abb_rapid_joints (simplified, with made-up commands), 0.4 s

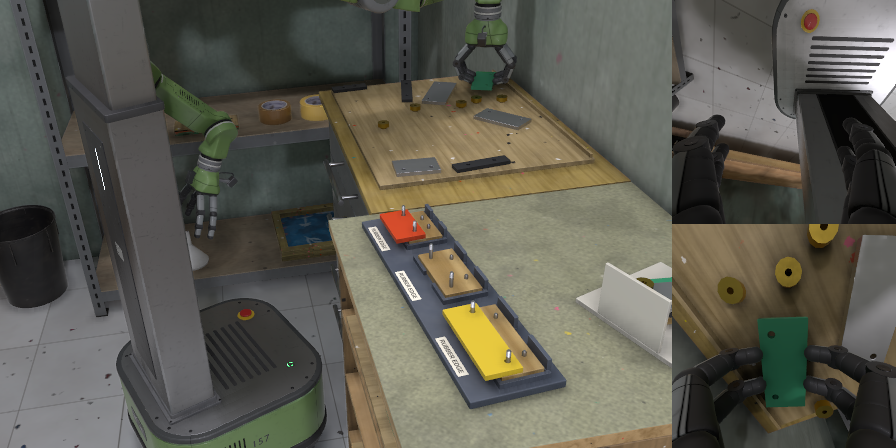R joints 1 46 13 35 142 115 10, 673 -208 893, 0 0 -100, -66 75 0, 40, tips 18 -28 131, 18 28 131, -18 28 131, -18 -27 131. L joints -6 -33 17 62 159 83 -109, 59 189 552, -42 0 -91, 0 -100 0, 126, tips 18 74 147, 18 -74 147, -18 -74 147, -18 74 147. Torso joints 747. Base. Camera -452 -1395 1465, 44 74 -50, 84 -53 -5
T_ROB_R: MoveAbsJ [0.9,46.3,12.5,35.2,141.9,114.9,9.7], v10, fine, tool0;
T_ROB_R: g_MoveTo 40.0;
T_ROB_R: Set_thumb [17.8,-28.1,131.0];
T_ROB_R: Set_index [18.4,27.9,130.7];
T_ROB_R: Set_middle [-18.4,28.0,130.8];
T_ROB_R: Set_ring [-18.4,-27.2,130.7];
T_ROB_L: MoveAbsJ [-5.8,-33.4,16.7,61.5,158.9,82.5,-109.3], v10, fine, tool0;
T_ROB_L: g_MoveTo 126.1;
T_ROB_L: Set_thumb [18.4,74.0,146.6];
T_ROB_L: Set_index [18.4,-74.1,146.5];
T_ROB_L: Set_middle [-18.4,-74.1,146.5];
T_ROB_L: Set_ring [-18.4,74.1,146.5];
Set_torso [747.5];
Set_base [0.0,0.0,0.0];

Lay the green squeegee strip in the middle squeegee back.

T_ROB_R: MoveAbsJ [1.4,41.9,21.5,37.9,135.3,126.3,2.6], v150, fine, tool0;
T_ROB_R: g_MoveTo 24.9;
T_ROB_R: Set_thumb [18.0,-19.6,127.1];
T_ROB_R: Set_index [18.4,13.9,124.8];
T_ROB_R: Set_middle [-18.4,14.0,124.8];
T_ROB_R: Set_ring [-18.4,-14.3,124.8];
Set_base [0.1,0.0,0.0];
